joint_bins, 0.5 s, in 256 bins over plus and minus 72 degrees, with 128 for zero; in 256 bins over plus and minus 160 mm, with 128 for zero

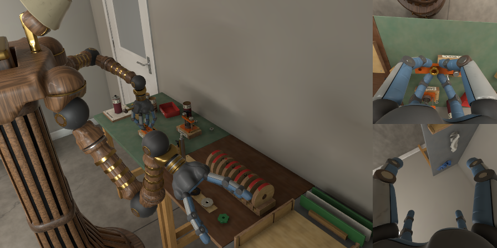R joints 51 31 15 132 -4 -107 -17, 369 -833 430, 37 -73 -57, 39 -44 81, 195, tips 0 -110 179, 109 0 179, 0 109 179, -109 0 179. L joints 60 83 -109 130 72 -80 37, 499 231 146, 0 0 -100, -82 57 0, 32, tips 0 27 178, 25 3 177, -4 -24 177, -25 -3 177. Torso joints 424. Base. Camera 14 -1404 1131, 36 78 -51, 89 -46 -7

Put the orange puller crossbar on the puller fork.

128 128 128 128 128 128 128 255 128 128 128 128 128 128 128 128 128 128 128 128 139 134 131 116 138 132 100 21 128 128 128 128 128 128 129 128 129 128 128 128 128 128 128 128
